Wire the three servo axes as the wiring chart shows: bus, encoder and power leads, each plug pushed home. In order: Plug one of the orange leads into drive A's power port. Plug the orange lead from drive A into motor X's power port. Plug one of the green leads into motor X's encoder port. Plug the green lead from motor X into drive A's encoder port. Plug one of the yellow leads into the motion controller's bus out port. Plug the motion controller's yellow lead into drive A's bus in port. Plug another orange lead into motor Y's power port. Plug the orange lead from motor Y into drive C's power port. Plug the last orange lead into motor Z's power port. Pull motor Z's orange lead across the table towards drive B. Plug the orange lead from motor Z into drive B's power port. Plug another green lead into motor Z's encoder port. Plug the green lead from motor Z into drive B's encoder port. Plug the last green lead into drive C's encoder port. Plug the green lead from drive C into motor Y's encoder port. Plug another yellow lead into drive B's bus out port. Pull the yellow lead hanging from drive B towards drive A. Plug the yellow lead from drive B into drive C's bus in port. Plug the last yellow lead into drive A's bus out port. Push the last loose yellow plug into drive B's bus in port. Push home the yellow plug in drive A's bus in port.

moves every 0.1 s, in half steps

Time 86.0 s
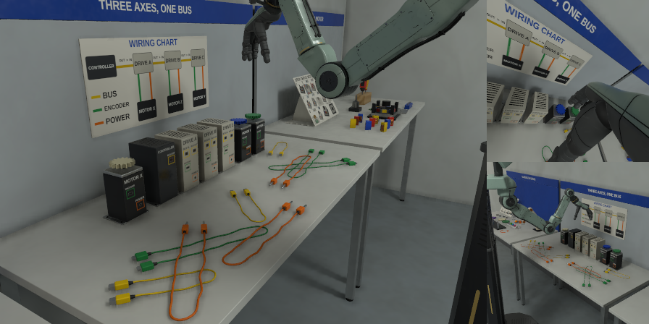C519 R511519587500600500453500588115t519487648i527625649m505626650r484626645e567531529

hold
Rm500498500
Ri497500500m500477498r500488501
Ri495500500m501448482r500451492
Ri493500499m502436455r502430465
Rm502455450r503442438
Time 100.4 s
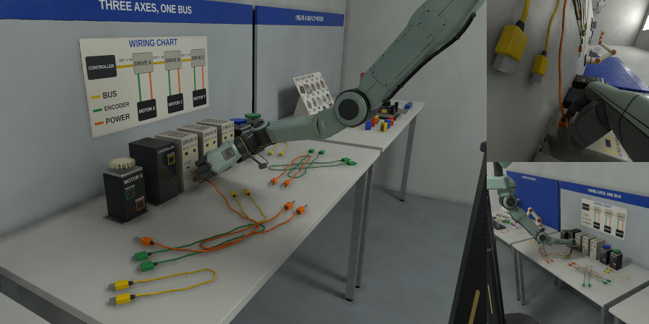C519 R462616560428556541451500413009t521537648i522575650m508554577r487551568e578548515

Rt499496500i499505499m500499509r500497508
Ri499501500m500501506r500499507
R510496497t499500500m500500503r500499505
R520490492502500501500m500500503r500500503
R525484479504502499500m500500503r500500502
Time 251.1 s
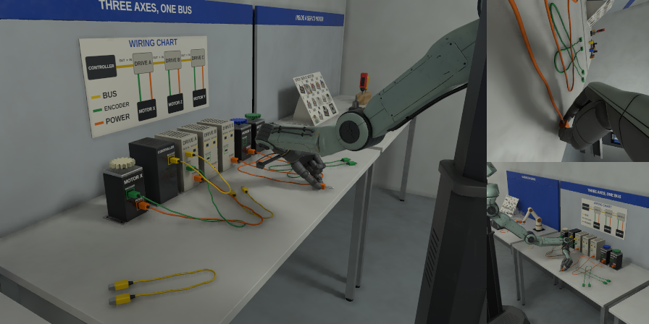C519 R565624562561573469545500589003t520539648i522570650m508552579r487550571e574557488

R500498500
R498490499
R497476497500496500500m500501498r500501498
R491464490500488500500
R485456482500482500500t502508499i501493498
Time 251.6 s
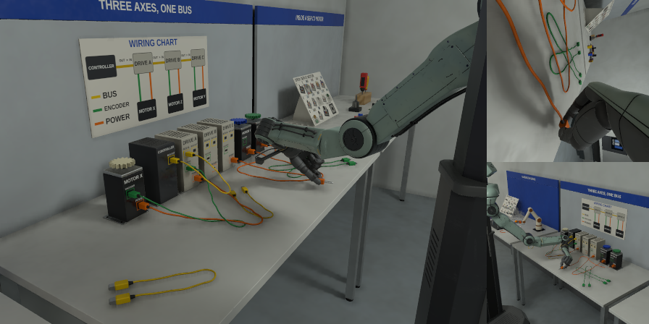C519 R564618561562574473539500592004t520539648i522570650m508554576r486551567e576561484

R479454475501474498500t502510498i501491497
R473456469499466497500t502512497i501489496
R470458466499462497500t502513496i502487496
R466462460501456498500t502515495i503485495
R461466454499450497500t502516495i503484495
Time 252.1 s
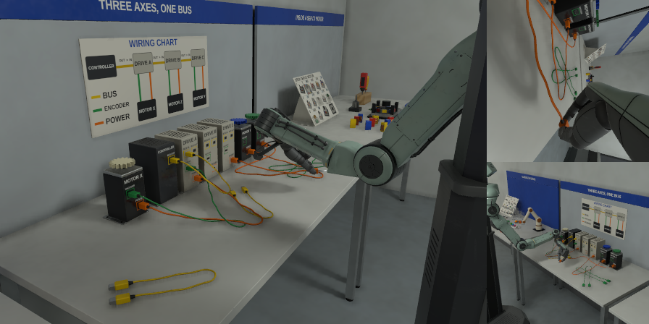C519 R556607554568573495508499600003t520540648i522570650m508554575r486551567e582572469

R459468449499444497500i502484494
R455472443501436498500t502515495
R452480438501432498500
R452488438501428498500
R452496438501428498500
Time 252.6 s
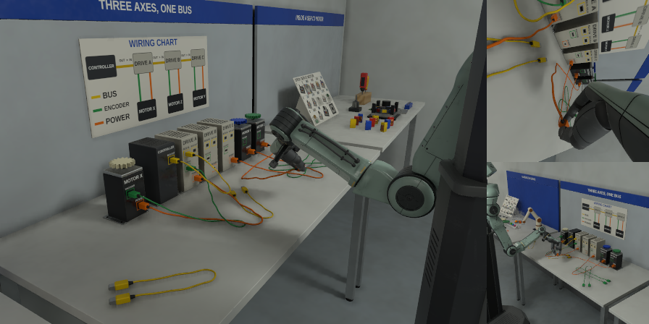C519 R542600538557572540443499582003t520540648i521570650m508554575r486551567e596583450

R454502439501428498500
R457510444500432500500
R461516450500438500500
R465518455500444500500
R470520461500450500500
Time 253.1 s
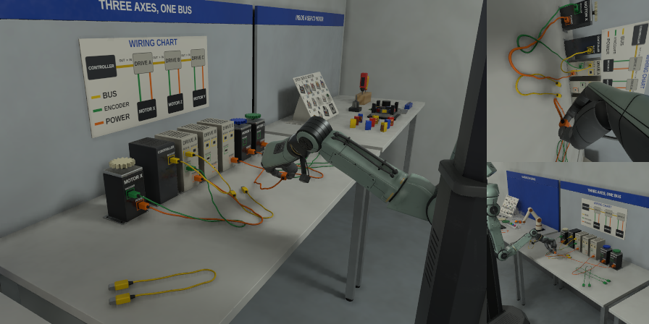C519 R530603525526570566407500536003t520540648i521570650m508554575r486551567e612587438

R476522468499456502500
R480520473499464502500
R482518479499472502500
R489516483499480502500
R493512489498486499500t501511497i502488496
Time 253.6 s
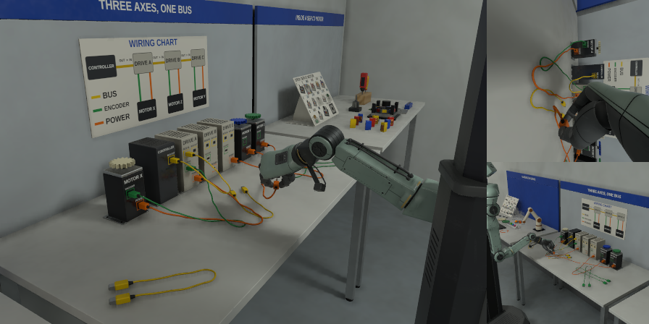C519 R524607519506570571400500509003t520540648i521570650m508554575r486551567e620588434

R496506494498492499500t501505499i501494498
hold
hold
hold
B501500501
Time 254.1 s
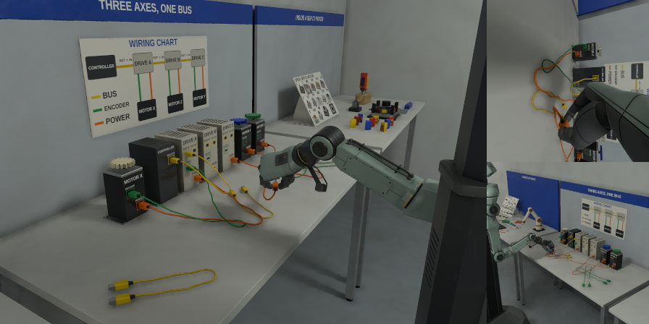C519 R524608519505571571400500507004t521539648i521571650m508554575r486551567e620588434

B506500502
B514500504
B523500506
B532500508
B539500510
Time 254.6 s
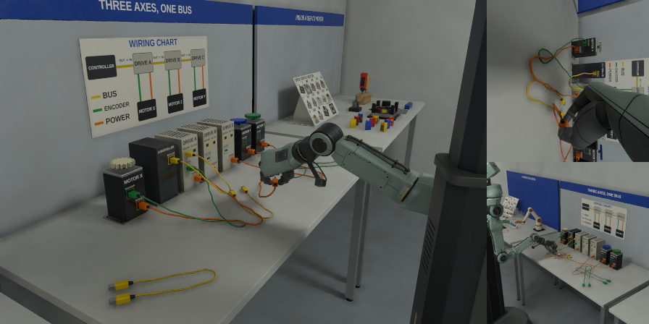C519 R524608528504571571400500505004t521539648i521571650m508554575r486551567e622588443

B546501512
B551501513
B555501512
B558501513
B560501514
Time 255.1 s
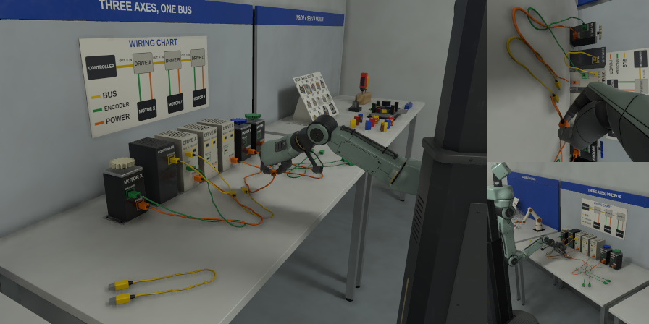C519 R524608553500571571400500500004t521539648i521570650m508554575r486551567e626588472

B560501514
B558501514
B556501514
B552501513
B547501511
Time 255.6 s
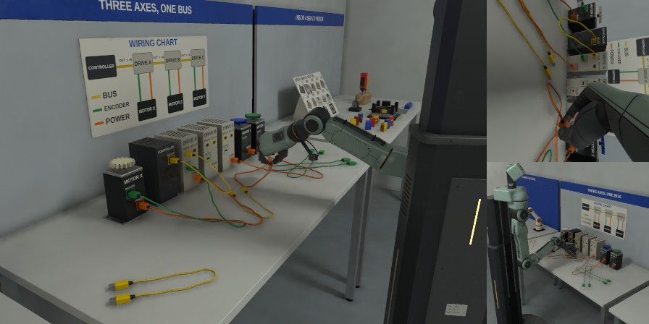C519 R523608576496571570400500494004t521539648i521570650m508554575r486551567e629588503

B541500509
B534500507
B525500507
B517500505
Rt500507498 B508500502
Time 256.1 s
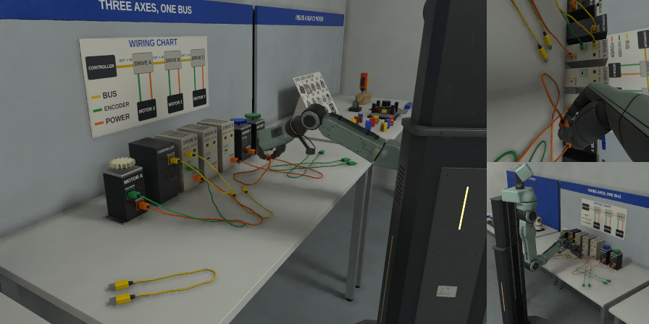C519 R523608590494571570400500492004t521539648i521570650m508554575r486551567e630588520

hold
hold
hold
R493494495500492500500
R486486491498484499500
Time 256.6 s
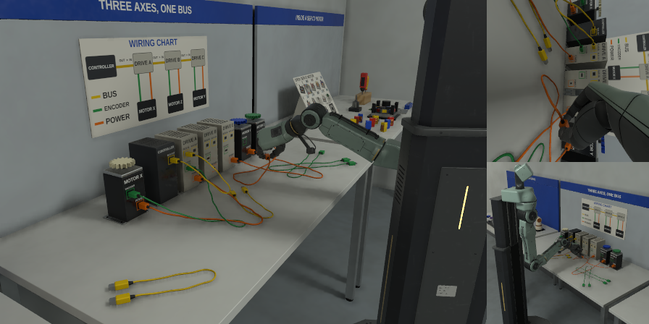C519 R521607589491571570401500487004t520539648i521570650m508554575r486551567e630588521

R476482485498472499500t501508498
R466484477498462499500t501510497i501491497
R455490471498452499500t501511497i501490497
R448496468498444499500t502513496i502488496
R447504470496444501500t502514495i502486495
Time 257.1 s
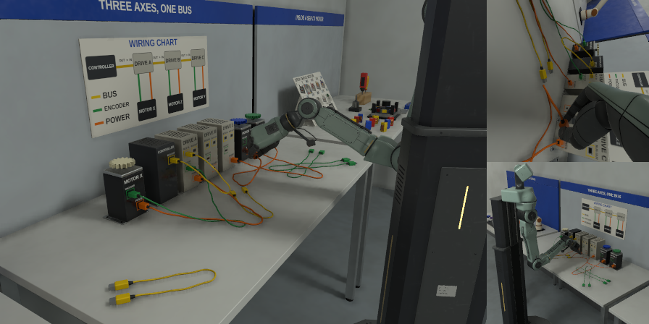C519 R509604581464572559415501447003t520540648i521570650m508554575r486551567e624588525

R448514474496448499500t502516495i503484495
R449520481498454499500
R452524485496460499500
R455528490496466499500
R456530497498474499500
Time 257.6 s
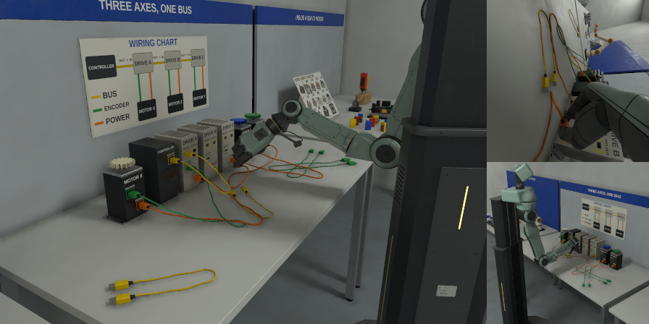C519 R494611576445573540441500419003t520540648i522570650m508554575r486551567e612585534

R463528503498482499500
R468524507498488499500
R476518508500494500500
R485514507
R492506504499498502500t502513496i501487495
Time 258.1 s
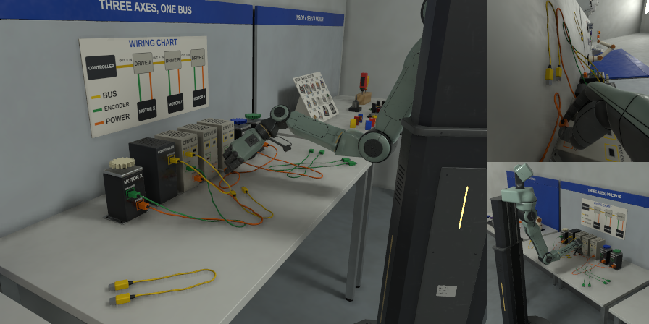C519 R487616578442574535448500415003t520540648i522570650m508554575r486551567e604582539

Rt501507498i500493497
R500500500500500500500t501506499i500494498
hold
hold
R496500505500498500500
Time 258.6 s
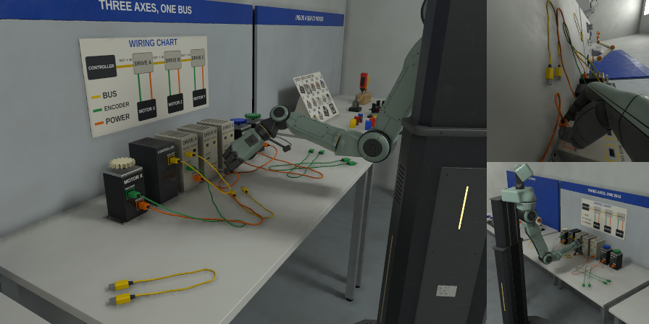C519 R487616578442574535448500414004t520539648i521571650m508554575r486551567e604582539

R492502510502496501500
R490502511
R488500509500498500500
R491500507
R492500505
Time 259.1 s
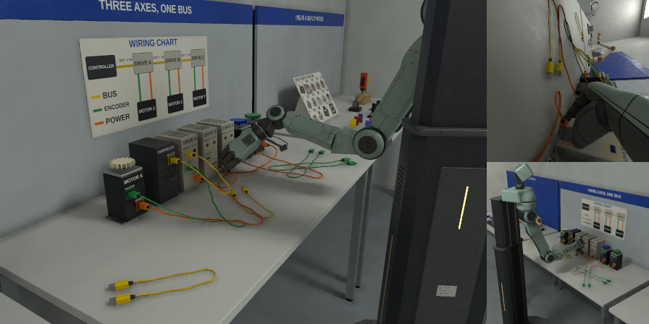C519 R484617580441573534450500413004t520539648i521571650m508554575r486551567e601580541

R492498504
R492498504
hold
hold
hold
hold
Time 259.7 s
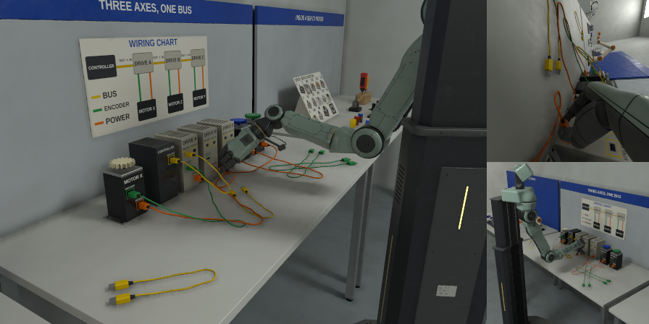C519 R483617581441573534450500413004t520539648i521571650m508554575r486551567e599580542

hold
R501500503
hold
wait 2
R495500502t502511496i502489496m500500501r500500501
R489500507t502517494i503483494
